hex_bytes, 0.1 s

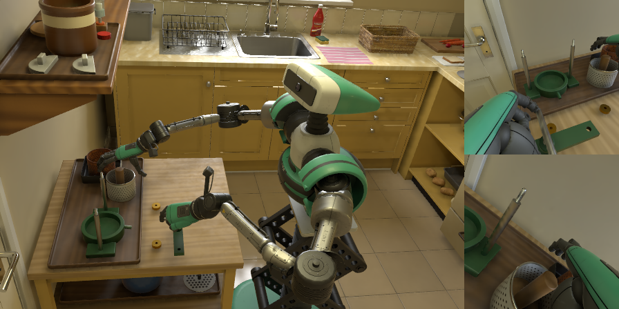R -330 976 1281, -19 98 -3, -97 -19 -14, 96, tips 15 -33 109, 21 126 109, 4 128 109, -12 128 107, -30 121 88. L -99 927 1006, -7 86 50, 99 0 14, 59, tips 15 5 125, 15 -94 126, 7 -45 63, -10 -43 56, -22 -42 51. Base. Camera 1078, 4 56 83, 100 -8 0

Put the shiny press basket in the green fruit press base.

7FE7EE8728008008000008068548318007CA8198007E680E8008008008008008008008008008008008008B4800800800800800800800800800800800800800800800800800800
